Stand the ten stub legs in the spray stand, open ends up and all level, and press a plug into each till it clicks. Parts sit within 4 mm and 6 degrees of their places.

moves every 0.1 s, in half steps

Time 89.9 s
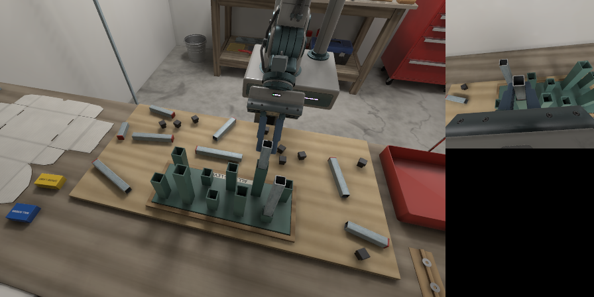C551 R522583317482561423403500523019e547477414

R500528500
R500532500
R500524500500500500517
hold
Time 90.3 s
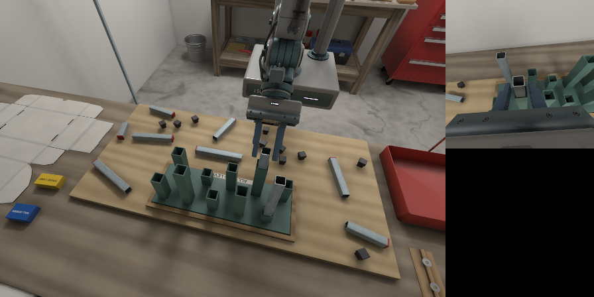C551 R522589317482561423403500523036e545479409

R500504500
hold
R500498504
R502488516
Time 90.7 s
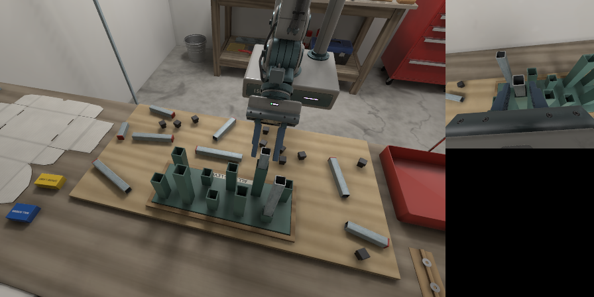C551 R522588318482561423403500523036e545479408

R507476529
R506476537503498503500
R503484538510492506500
R492508536526478515500
